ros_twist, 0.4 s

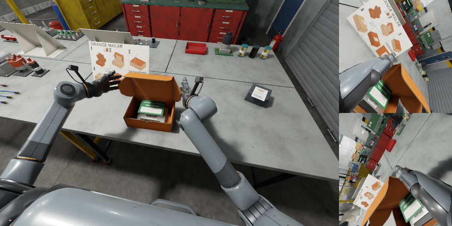R 578 104 262, 33 94 -9, 79 -33 -51, 28, tips 58 103 74, 33 143 96, 6 153 102, -22 144 96. L 566 318 266, 40 -91 -11, -78 -40 48, 28, tips 58 -103 74, 33 -143 97, 6 -153 101, -22 -144 98. Base. Camera 123 15 653, 61 12 -78, 19 -98 0

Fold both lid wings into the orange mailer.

right_twist: {linear: {x: 0.040, y: 0.002, z: 0.042}, angular: {x: 0.10, y: 0.53, z: 0.36}}
right_gripper: {position: 0.028}
right_thumb: {thumb_x: 0.000, thumb_y: 0.000, thumb_z: 0.000}
right_index: {index_x: 0.000, index_y: 0.000, index_z: 0.000}
right_middle: {middle_x: 0.000, middle_y: 0.000, middle_z: 0.000}
right_ring: {ring_x: 0.000, ring_y: -0.003, ring_z: 0.003}
left_twist: {linear: {x: 0.039, y: 0.001, z: 0.035}, angular: {x: -0.17, y: 0.54, z: -0.33}}
left_gripper: {position: 0.028}
left_thumb: {thumb_x: 0.000, thumb_y: 0.000, thumb_z: 0.000}
left_index: {index_x: 0.000, index_y: 0.000, index_z: 0.000}
left_middle: {middle_x: 0.000, middle_y: 0.000, middle_z: 0.000}
left_ring: {ring_x: 0.001, ring_y: 0.000, ring_z: 0.000}
cmd_vel: {linear: {x: 0.000, y: 0.000}, angular: {z: 0.000}}
